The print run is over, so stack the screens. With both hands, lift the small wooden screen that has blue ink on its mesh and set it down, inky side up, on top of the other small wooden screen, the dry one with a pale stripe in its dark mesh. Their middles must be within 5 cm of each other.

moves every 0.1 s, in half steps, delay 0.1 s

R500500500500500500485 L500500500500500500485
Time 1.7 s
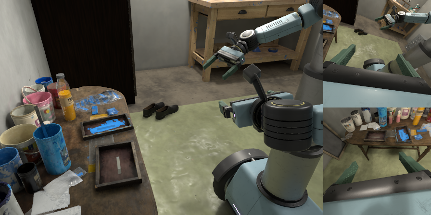C531 R555592472426550455447496584110e659525483 L555569371506532594597477502110e623532308

R494494499 L500500500500496500500
R482484500500502500475 L498500500502490502478
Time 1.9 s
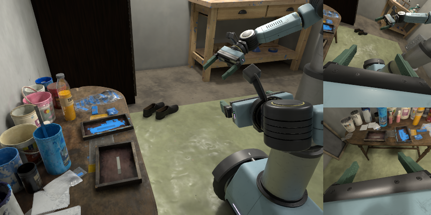C531 R555592472426550455447496584095e659525483 L555569371504532594597477503095e624532308

R469474499500502498500 L496500501505484503500
R459466499501502496485 L494498499507476503485
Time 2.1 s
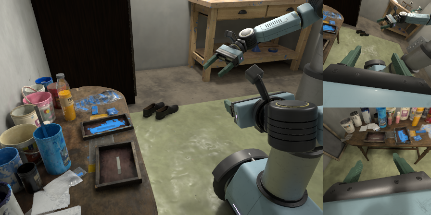C531 R552589472426550456447496585081e658525485 L554569371499531595597478509081e627533308

R449458499 L492498500507470503500
R442452498502504498485 L490498500507466503484
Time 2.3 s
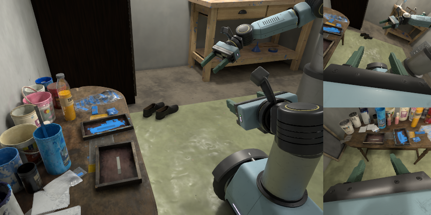C531 R546585472426551457448496585066e655526488 L554568371488528595596479519067e632534308

R438452497501506496500 L490498500509464504500
R436452498 L491498498509464504500
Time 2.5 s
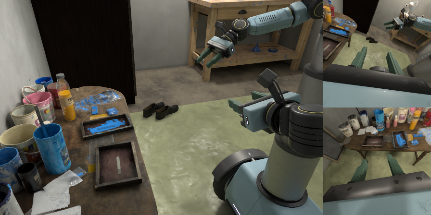C531 R539579471426553459449497586052e652528489 L552568371475525593593479531052e638535310

R434452498499504496500 L491498498509464502500
R434454498501504496500 L491496498509466502500
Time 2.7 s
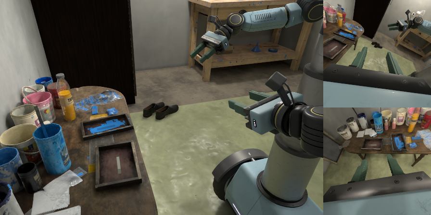C531 R534575471426553459450497587052e650530489 L552568371465523591589479540052e641536311

R432456497501504496500 L493496495509466504500
R429456495501504496500 L493498495509464504500
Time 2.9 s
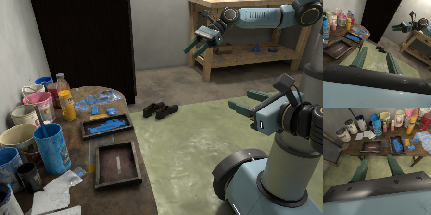C531 R527570471426555461452497587052e644534488 L551568371453520586584479550052e646537313

R427458496501504496500 L493498495509464502500
R428460498501504496500 L493496495511464502500
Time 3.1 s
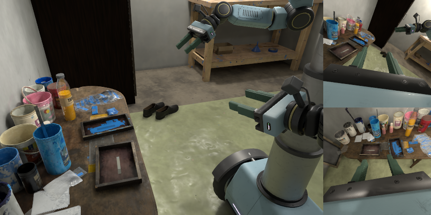C531 R517564470426556462453498588052e632539487 L550567370439515578574477563052e655538319

R427464496499504496500 L492498493511464502500
R427466496499504496500 L492498493509464502500
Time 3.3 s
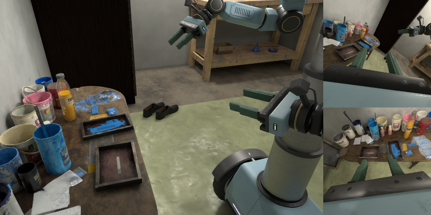C531 R509560470427557463455499589052e623542487 L549567370429512569565475571052e659539324

R425470496501504496500 L492496493509464502500
R425472496502504498500 L494496493509464502500
